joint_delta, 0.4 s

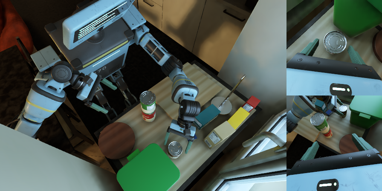R joints 115 47 -47 138 -94 92 51, 398 -126 280, 55 43 -72, 62 -79 1, 108. L joints 94 9 -49 58 -111 69 -28, 702 5 71, 32 -59 -74, -88 -47 0, 94. Torso joints 421. Camera 776 -198 872, -43 28 -86, 62 78 -6

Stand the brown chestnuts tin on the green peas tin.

L500451491407498455453496
